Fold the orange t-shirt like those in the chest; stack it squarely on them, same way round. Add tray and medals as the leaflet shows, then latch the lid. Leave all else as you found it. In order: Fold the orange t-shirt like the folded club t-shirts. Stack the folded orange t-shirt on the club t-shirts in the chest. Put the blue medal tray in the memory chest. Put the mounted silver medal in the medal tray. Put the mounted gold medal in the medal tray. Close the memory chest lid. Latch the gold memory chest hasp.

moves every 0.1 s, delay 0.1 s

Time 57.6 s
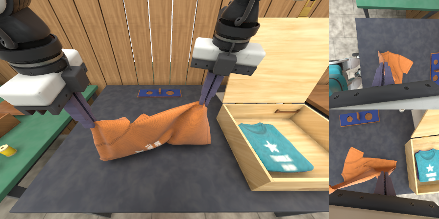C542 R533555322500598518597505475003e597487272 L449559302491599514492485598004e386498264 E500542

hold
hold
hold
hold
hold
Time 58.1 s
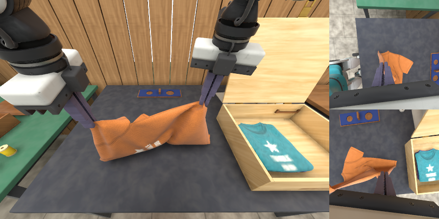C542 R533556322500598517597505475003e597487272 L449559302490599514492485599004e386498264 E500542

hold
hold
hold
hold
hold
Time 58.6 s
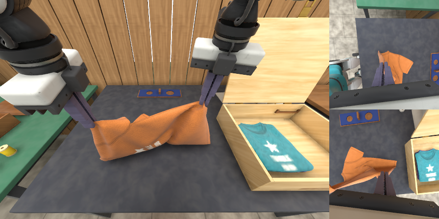C542 R533556322500598517597505475003e597487272 L449559302490599514492485599004e386498264 E500542

hold
hold
R497498503501500500500 L498500500
R494496508 L497500501
R490494512502500500500 L495500501
R488494515503500501500 L495500502
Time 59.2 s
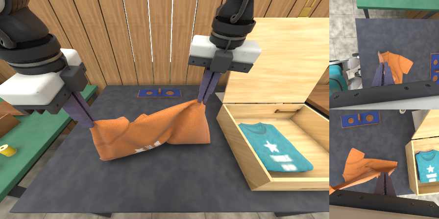C542 R531554324500598518597505474003e596486272 L448559302490599514492485599004e386498264 E500542

R487493517503500501500 L494500502
R487492517503499501500 L494499501
R486492517503499501500 L494499501
R486492517503500501500e487496504 L494499502
R487492517503500501500 L494500502
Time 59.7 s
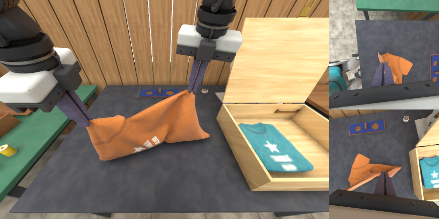C542 R523550333498597523597508475003e589486276 L445559303491599514492485599004e384500262 E500542

R487492517504500501500 L494500502
R487493517504500502500 L494500501
R487492517503500502500 L494499501
R487492517503500501500 L494499501
R487492517503500501500 L494499502
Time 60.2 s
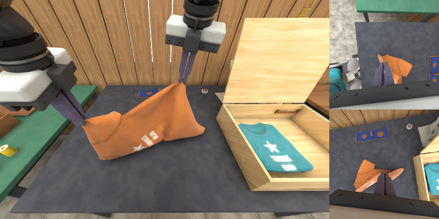C542 R516546342496596529596512475003e581486280 L442559304490599514492485599004e382501261 E500542

R486492517503499501500 L494500502
R487492516503499501500 L494500501
R490494513503500501500 L495500501
R493496509 L496499501
R496498505
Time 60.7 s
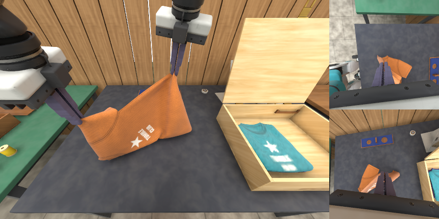C542 R510542351494594533596514476003e574487283 L439559305491599514492485599004e380503260 E500542

R498499502501500500500
hold
hold
hold
hold
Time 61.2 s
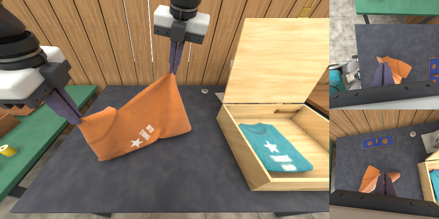C542 R509542351494594534596514476003e572487283 L438559305490599514491485599004e380503259 E500542

hold
hold
hold
hold
hold
hold
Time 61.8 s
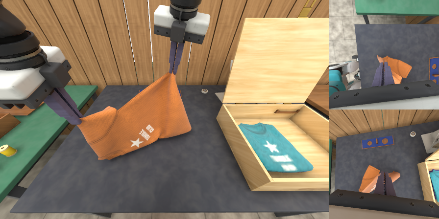C542 R509542351494594534596514476003e572487283 L438559305490599514492485599004e380503259 E500542

hold
R501499500 L500499501
R502495503501501501500 L500495504501500501500
R503490507501502501500 L501489508502500502500
R505485511502504501500 L502483514504500502500e510487502
R506482514503505502500 L503478518505499503500
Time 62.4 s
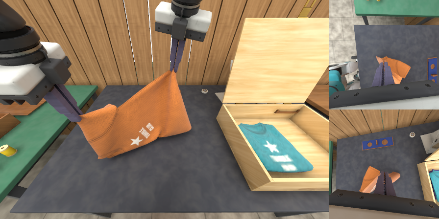C542 R510540353494594535596516475003e572487283 L439556307489598516492483598004e381502260 E500542

R509481514503505502500 L504476519505499503500
R510483514503505502500e497495496 L506476520505500503500
R511486514504506502500e499495496 L506478521505499504500
R512488512504506502500 L507478521505499504500
R514490511503506502500 L508478521506499503500
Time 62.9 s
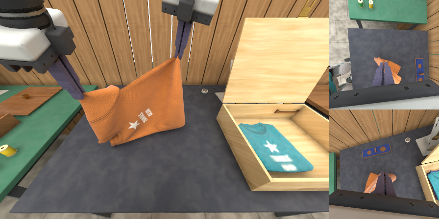C542 R515530360494591540592521466003e571485282 L441544317483596524492474596004e389494264 E500542

R515492509503506502500 L509479521506499503500
R516495508503506502500 L509480522506500504500
R517497507503506502500 L511481522506500504500
R518499505503507503500 L512482522505500503500
R519501504502509503500 L512483522503501503500
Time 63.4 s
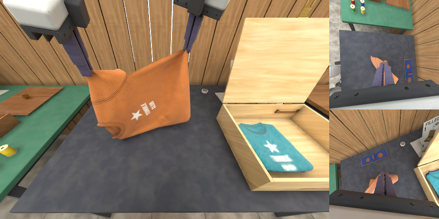C542 R523527365496589546587526458003e575484280 L446532329476591533492464593004e400487268 E500542

R520504503501509503500 L514484522503501503500
R521507503501509503500 L516485521503501502500e524491507
R524510503501509503500 L517486521503501502500
R524511502501509503500 L517487520503501502500
R520510501501508503500 L514490517503501502500
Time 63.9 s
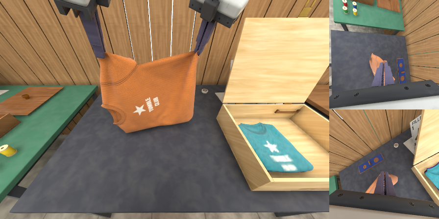C542 R535530367499587549577532445003e584485278 L454524341473588538495460591004e413483274 E500542

R514508500500505502500 L510493512
R507504499500503501500 L505496506502501501500
hold
hold
hold
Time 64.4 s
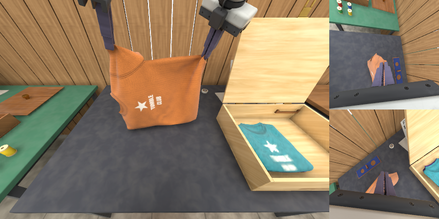C542 R541533367500587550570535439003e589486276 L459520346471587541498457590004e420482276 E500542

hold
hold
hold
hold
hold
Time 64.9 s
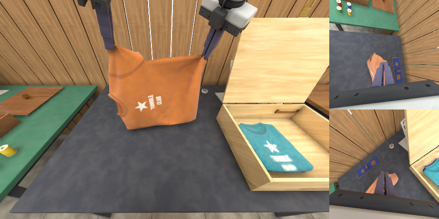C542 R541533367500587550571535439003e589486276 L459520346471586541498456590004e420482276 E500542

hold
hold
hold
hold
hold
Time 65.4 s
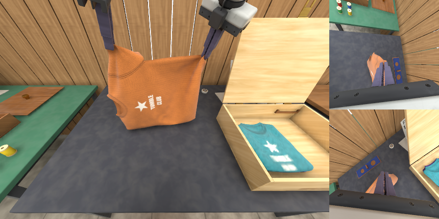C542 R541533367500587550571535439003e589486276 L459520346471586541498456590004e420482276 E500542

hold
hold
hold
hold
hold
